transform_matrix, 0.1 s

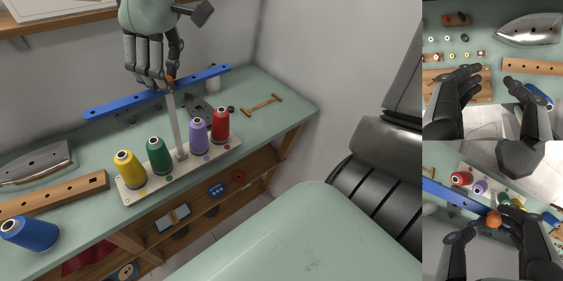R 426 -136 282, 0 1 -100, -54 84 1, 24, tips 0 -19 144, 23 17 146, 0 22 146, -23 16 146. L 491 362 152, 29 -4 -96, -14 -99 0, 39, tips 0 29 145, 23 -28 146, 0 -28 146, -23 -28 147. Base. Camera 117 -40 482, 53 -34 -78, -54 -84 0
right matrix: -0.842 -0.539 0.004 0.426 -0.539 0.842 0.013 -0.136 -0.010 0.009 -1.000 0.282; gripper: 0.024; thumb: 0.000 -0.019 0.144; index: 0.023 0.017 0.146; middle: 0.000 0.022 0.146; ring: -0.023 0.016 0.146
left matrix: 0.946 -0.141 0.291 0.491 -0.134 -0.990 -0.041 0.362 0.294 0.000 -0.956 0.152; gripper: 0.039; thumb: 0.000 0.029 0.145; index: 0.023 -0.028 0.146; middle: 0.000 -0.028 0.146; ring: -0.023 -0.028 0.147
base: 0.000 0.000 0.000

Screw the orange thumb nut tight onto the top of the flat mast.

right matrix: -0.869 -0.495 0.003 0.426 -0.495 0.869 0.012 -0.137 -0.009 0.009 -1.000 0.283; gripper: 0.007; thumb: 0.000 0.002 0.134; index: 0.023 0.008 0.142; middle: 0.000 0.009 0.142; ring: -0.023 0.007 0.142
left matrix: 0.946 -0.141 0.292 0.491 -0.134 -0.990 -0.041 0.362 0.295 0.000 -0.956 0.152; gripper: 0.040; ring: -0.023 -0.027 0.147
